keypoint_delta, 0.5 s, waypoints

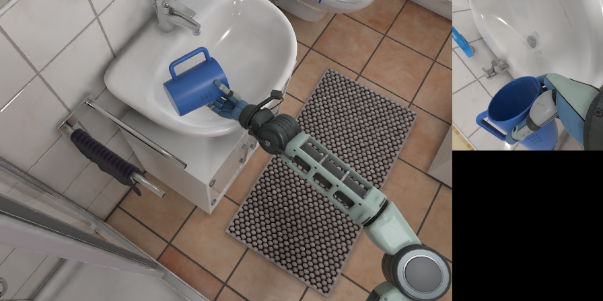R -24 805 494, -77 -44 46, -25 87 42, 81, tips 13 -13 102, 18 94 101, 4 93 104, -10 90 102, -23 89 84. Camera 1746, 2 93 36, 100 -2 0

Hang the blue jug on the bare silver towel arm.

R538496398494498461514460507t497531502i500474505m500481502r500488503l500500500
